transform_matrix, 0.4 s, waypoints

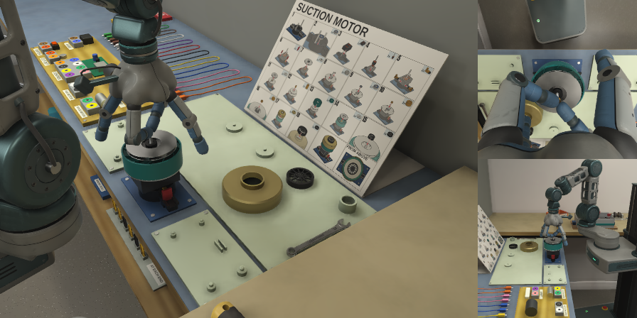R 375 -67 922, 0 0 -100, 84 55 0, 2, tips 0 -10 127, 97 0 156, 0 11 127, -97 0 156. Base. Camera 22 -642 1349, 58 57 -58, 71 -71 1
matrix: -0.549 0.836 -0.003 0.375 0.836 0.549 0.001 -0.067 0.003 -0.002 -1.000 0.922; gripper: 0.002; thumb: 0.000 -0.010 0.127; index: 0.097 0.000 0.156; middle: 0.000 0.011 0.127; ring: -0.097 0.000 0.156
base: 0.000 0.000 0.000

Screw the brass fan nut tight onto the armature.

matrix: -0.539 0.842 -0.005 0.375 0.842 0.539 -0.002 -0.068 0.001 -0.005 -1.000 0.915; gripper: 0.000; thumb: 0.000 -0.007 0.124; middle: 0.000 0.006 0.123; ring: -0.098 0.000 0.155
base: 0.000 0.000 0.001
